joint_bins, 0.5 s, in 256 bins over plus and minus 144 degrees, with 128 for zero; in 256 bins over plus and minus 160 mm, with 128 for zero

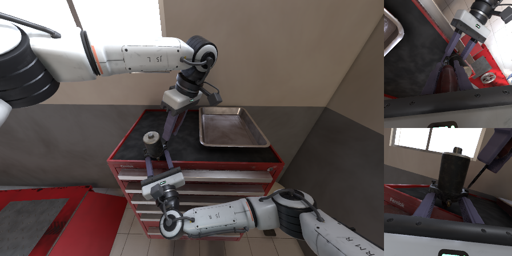R joints 57 3 -101 92 -48 -75 -84, 531 154 34, 91 39 18, 37 -92 12, 55. L joints 118 4 -107 69 -74 104 -62, 514 85 126, 9 36 -93, -87 48 10, 32. Torso joints 359. Camera 158 2 388, 83 2 -56, 2 -100 0

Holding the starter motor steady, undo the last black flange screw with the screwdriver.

128 128 128 128 128 128 128 89 128 129 129 129 127 128 75 3 129
